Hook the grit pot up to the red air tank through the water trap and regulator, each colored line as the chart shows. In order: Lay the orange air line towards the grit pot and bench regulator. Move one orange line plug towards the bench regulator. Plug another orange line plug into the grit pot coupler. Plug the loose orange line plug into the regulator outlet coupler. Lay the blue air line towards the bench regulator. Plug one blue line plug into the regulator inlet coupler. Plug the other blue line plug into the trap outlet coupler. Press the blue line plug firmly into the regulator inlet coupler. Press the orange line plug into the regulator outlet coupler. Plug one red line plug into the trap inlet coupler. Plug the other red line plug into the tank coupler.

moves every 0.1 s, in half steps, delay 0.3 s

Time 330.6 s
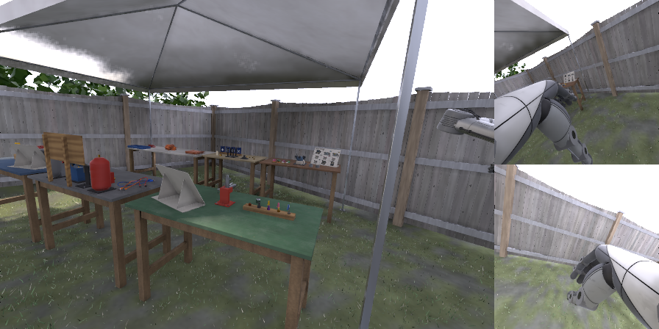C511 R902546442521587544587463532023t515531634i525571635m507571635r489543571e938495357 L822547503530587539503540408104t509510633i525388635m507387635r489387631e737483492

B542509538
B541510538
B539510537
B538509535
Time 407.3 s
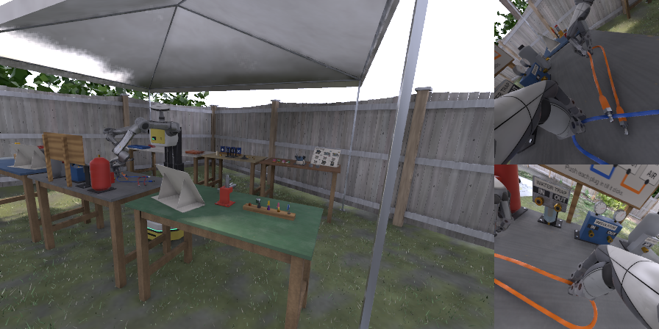C511 R158627781518597486432502427000t517542636i526555636m506557636r489547560e105537850 L198630731498600501593502464001t516462636i527445636m506445636r489453560e257505741

R447510528501492503500t503526490 Lt503473490
R448514526501492503500t503524491i496489495m500490495 Lt503473490
R450520525502492501500t503526490i496488495m500489494 Lt503473490
R451524523500494500500t503524491i496489496m499490495 Lt503473490
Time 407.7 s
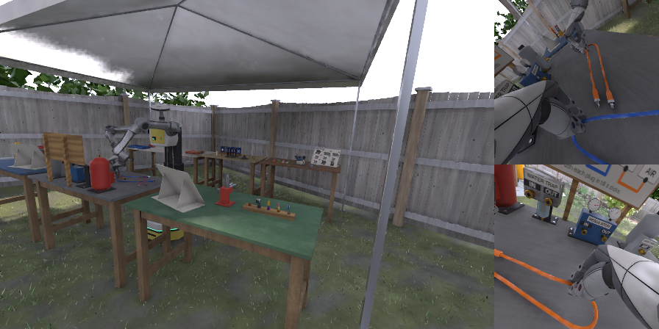C511 R146629787517598488437502422000t517542635i526554636m506556636r489547560e102529861 L198630731498600501593502464001t516462636i527445636m506445636r489453560e257505741

R454528522500494500500t503526490i496488495e498492519 Lt503473490
R458530522500494500500t503526490m498489495e499496511 Lt503473490
R470522517t503526490e499502511 Lt503473490
R481514511500498500500t503526490e502512510 L504498502t503473490
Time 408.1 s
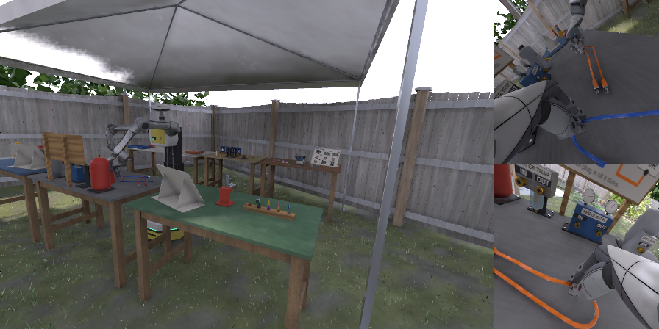C511 R135634792517598490441502419000t517541636i526554636m507556636r489547560e101526869 L198630731498600501593502464001t516462636i527445636m506445636r489453560e257505741

R491506505t503523492i497490496m500491495e501510507 Lt503473490
R498502504t502517495i498493498m501494497e502512505 Lt503473490
Rt502515496m501495498 Lt503473490
Rt502515496 Lt503473490
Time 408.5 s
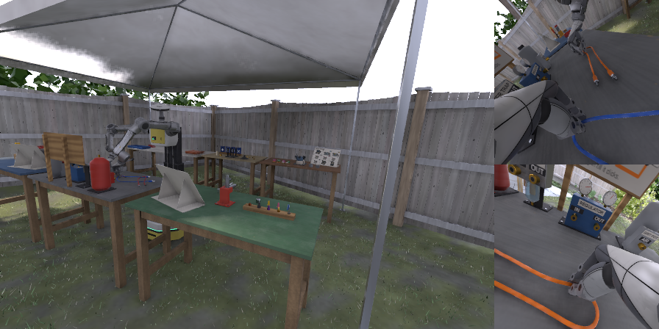C511 R128639795518598491444502417000t517541636i526554636m506556636r489547560e101526872 L198630731498600501593502464001t516462636i527445636m506445636r489453560e257505741

R502496501499500502500t502515495m499494497 Lt503473490
Rt502515495 Lt503473490
Rt502515495 Lt503473490
Rt502515496 Lt503473490
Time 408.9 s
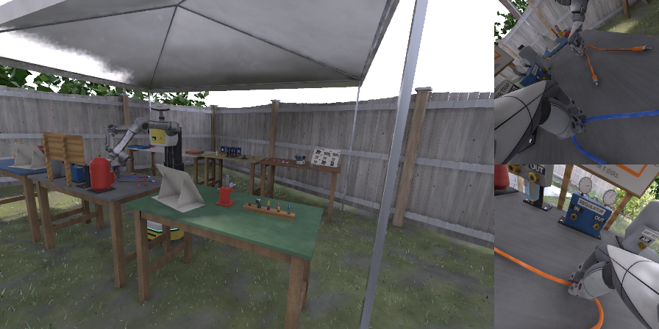C511 R128639795518598491444502417000t517542636i526555636m508557636r489547560e101527874 L198630731498600501593502464001t516462636i527445636m506445636r489453560e257505741

Rt502515496 Lt503473490
Rt502515496 Lt503473490
Rt502515496 Lt503473490
Rt502515495 Lt503473490
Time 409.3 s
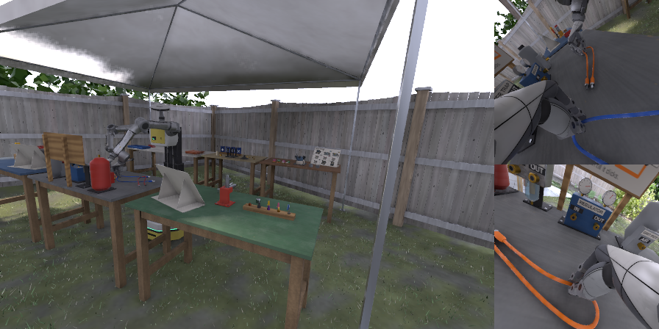C511 R128639795517598490444502417000t517542636i526555636m507557636r489547560e101527874 L198630731498600501593502464001t516462636i527445636m506445636r489453560e257505741

Rt502514495 Lt503473490
Rt502514495i498492497 Lt503473490
Rt502515496 Lt503473490
Rt502515496 Lt503473490
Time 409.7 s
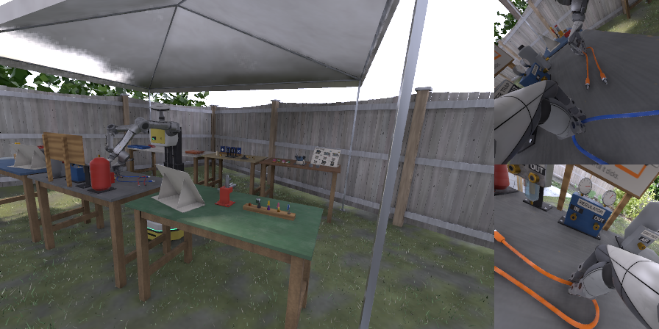C511 R128639795517598490444502417000t517542636i526555636m507557636r489547560e101527874 L198630731498600501593502464001t516462636i527445636m506445636r489453560e257505741

Rt502515496 Lt503473490
Rt502515495 Lt503473490
Rt502515495 Lt503473490
Rt502515496 Lt503473490
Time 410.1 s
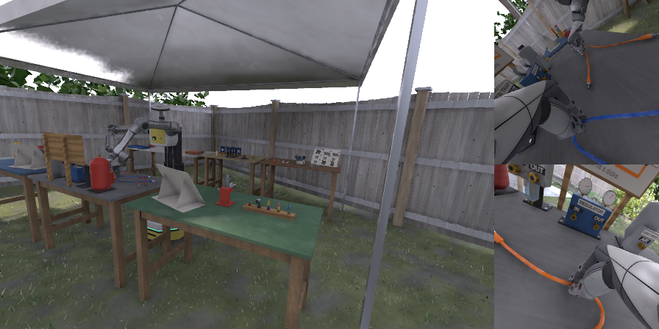C511 R128639795517598490444502417000t517541636i526555636m507557636r489547560e101527874 L198630731498600501593502464001t516462636i527445636m506445636r489453560e257505741

Rt502515496 Lt503473490
Rt502515496 Lt503473490
Rt502515495 Lt503473490
Rt502515495 Lt503473490
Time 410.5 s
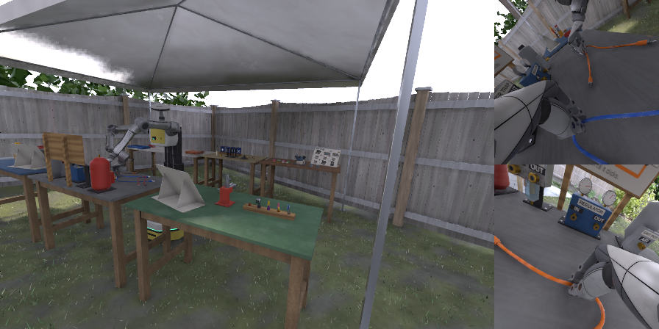C511 R128639795517598490444502417000t517541636i526555636m507557636r488547560e101527874 L198630731498600501593502464001t516462636i527445636m506445636r489453560e257505741

Rt502515495 Lt503473490
Rt502515495 Lt503473490
Rt502515496 Lt503473490
Rt502515496 Lt503473490
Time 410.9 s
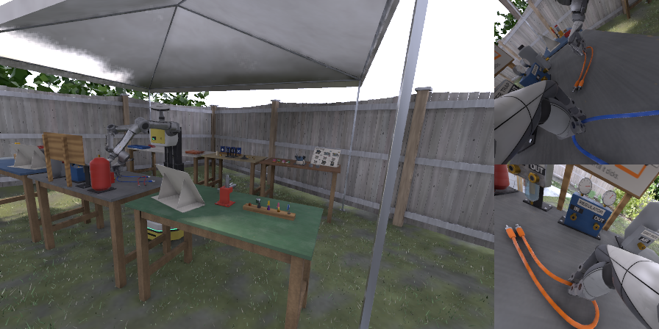C511 R128639795517598490444502417000t517541636i526555636m507556636r489547560e101527874 L198630731498600501593502464001t516462636i527445636m506445636r489453560e257505741

Rt502515495 Lt503473490
Rt502515495 Lt503473490
Rt502515495 Lt503473490
Rt502515496 Lt503473490
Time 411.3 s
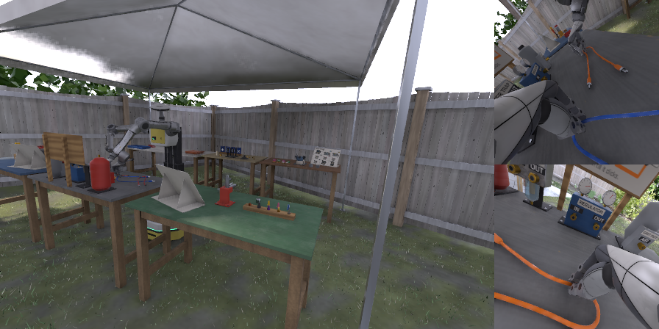C511 R128639795517598490444502417000t517541636i526555636m507556636r489547560e101527874 L198630731498600501593502464001t516462636i527445636m506445636r489453560e257505741

Rt502516496 Lt503473490
Rt502516495 Lt503473490
Rt502515495 Lt503473490
Rt502515495 Lt503473490
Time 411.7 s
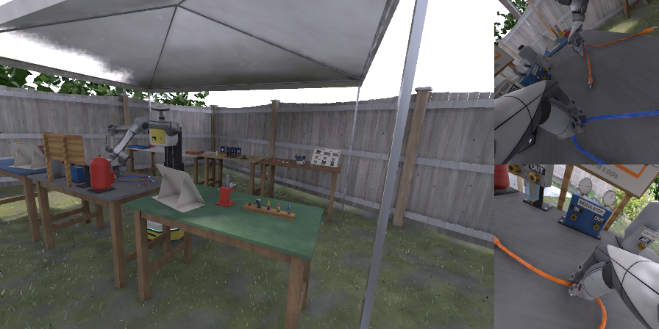C511 R128639795517598490444502417000t517541636i526554636m507556636r489547560e101527874 L198630731498600501593502464001t516462636i527445636m506445636r489453560e257505741

Rt502515495 Lt503473490
Rt502515496 Lt503473490
Rt502516496 Lt503473490
Rt502516495 Lt503473490
